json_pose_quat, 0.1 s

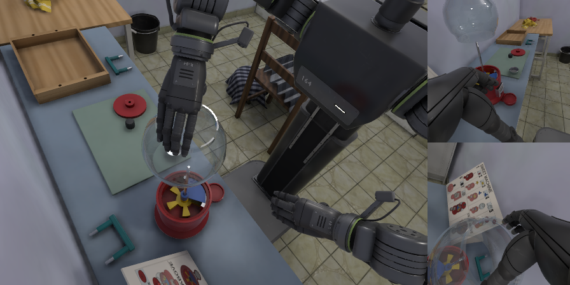R 532 -41 1187, -2 2 -100, 71 70 0, 81, tips 12 -19 99, 18 98 99, 3 98 101, -11 95 100, -24 91 84. L 364 164 1040, -43 -38 -82, -65 76 0, 81, tips 13 10 103, 18 -89 104, 3 -90 105, -11 -90 102, -24 -88 86. Base. Camera 704 176 1528, -45 -39 -80, -80 59 16
{"right": {"position": [0.532, -0.041, 1.187], "rotation": [0.012, -0.385, -0.923, -0.005], "gripper": 0.081, "thumb": [0.012, -0.019, 0.099], "index": [0.018, 0.098, 0.099], "middle": [0.003, 0.098, 0.101], "ring": [-0.011, 0.095, 0.100], "little": [-0.024, 0.091, 0.084]}, "left": {"position": [0.364, 0.164, 1.040], "rotation": [0.281, 0.332, -0.894, 0.107], "gripper": 0.081, "thumb": [0.013, 0.010, 0.103], "index": [0.018, -0.089, 0.104], "middle": [0.003, -0.090, 0.105], "ring": [-0.011, -0.090, 0.102], "little": [-0.024, -0.088, 0.086]}, "base": [0.000, 0.000, 0.000]}

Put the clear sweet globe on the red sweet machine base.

{"right": {"position": [0.528, -0.025, 1.139], "rotation": [0.013, -0.384, -0.923, -0.008], "thumb": [0.011, -0.007, 0.102], "index": [0.016, 0.087, 0.103], "middle": [0.004, 0.090, 0.103], "ring": [-0.010, 0.089, 0.102]}, "left": {"position": [0.364, 0.164, 1.041]}}
